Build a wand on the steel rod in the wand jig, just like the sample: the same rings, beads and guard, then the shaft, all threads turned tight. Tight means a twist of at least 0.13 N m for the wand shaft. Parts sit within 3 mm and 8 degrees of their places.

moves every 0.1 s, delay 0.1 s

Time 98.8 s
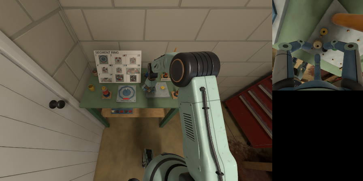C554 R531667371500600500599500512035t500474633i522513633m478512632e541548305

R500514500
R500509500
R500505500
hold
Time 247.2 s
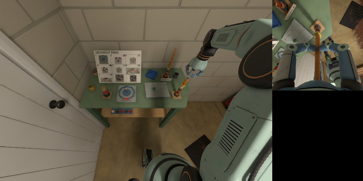C554 R594615362500600501518501402008t500488632i510505632m489507632e568525283

R500500500499519500500
R500500500500505500500t500511492i486494489m513488488
Rt500509494i488496491m510489491
hold
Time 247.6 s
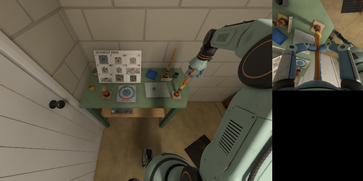C554 R593615362500600500490500400008t500488632i510505632m489507632e567525283

hold
hold
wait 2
R500501500500497500500t500505497i494498496m506494496
R500501500500491500500t500500501i499500500m501500500
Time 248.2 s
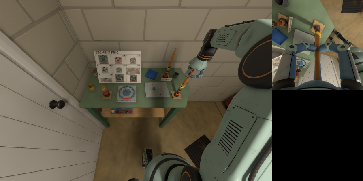C554 R593615362500600500491500400009t500488632i510506632m489507633e567525283

R500500500500473500500t500498500i502501500m498501500
R500501500500455500500t500495500i504502500m497502500
R500501500500448500500t500495499i505502499m496503499
R500500500501446500500m497502500
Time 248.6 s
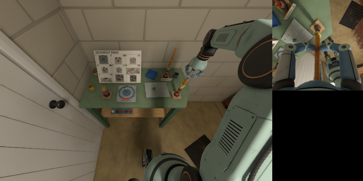C554 R593615362500600500540500408014t500484633i512507632m486508633e568525283

R500499500501446500500i503501500
R500500500500445499500
R500500500500446499500i501501501
R500500500500447500500
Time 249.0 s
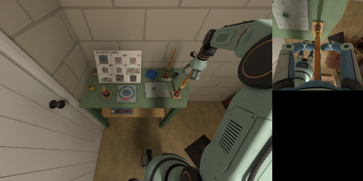C554 R593615362500600500597500477020t500482632i516508632m484510633e567525283

R501500500500447500500
R501500500500446500500
R500500500501447500500
R500500500501446500500
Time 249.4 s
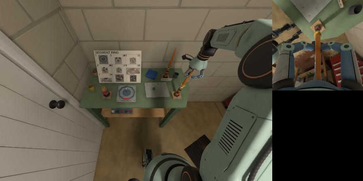C554 R594615362500600500589500546021t500482632i516509632m484510633e567525283

R500500500500445500500
R500500500500446500500
R500500501500446500500
R500500500500446499500
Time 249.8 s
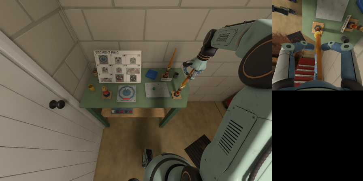C554 R594615362500600500525500597021t500482632i516509632m484510633e568525283

R499500500500447499500
R499500500500447500500
R500500500500446500500
R501500500501446500500
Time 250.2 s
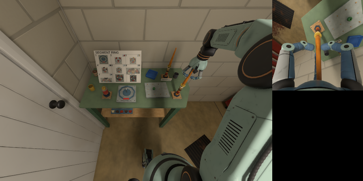C554 R593615362500600500446500584021t500482632i516509632m484510633e568525283

R500500500501446500500
R500500500500447499500
R500500500500446499500
R500500500500446500500
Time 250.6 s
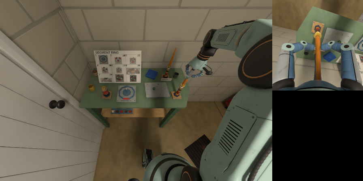C554 R594615362500600500402500518021t500482632i516509632m484510633e568525283

R500500500500446500500
R500500500501447500500
R500500500501446500500
R500500500501451499500
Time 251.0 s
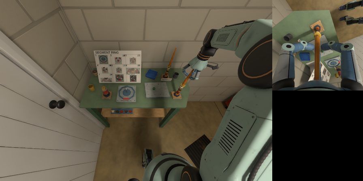C554 R594615362499600500421500439021t500482632i516509632m484510633e568525283

R500500500500469499500
hold
hold
hold
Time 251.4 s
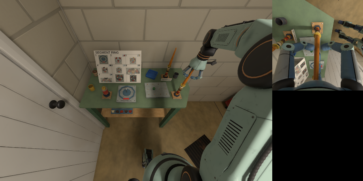C554 R594615362500600500448500414021t500482632i516509632m484510633e567525283

Rt500505501i496498500m504497500
hold
Ri496498500m505497500
Rt500505500i496497500m505497500
Rt500499499i496497500m500500499
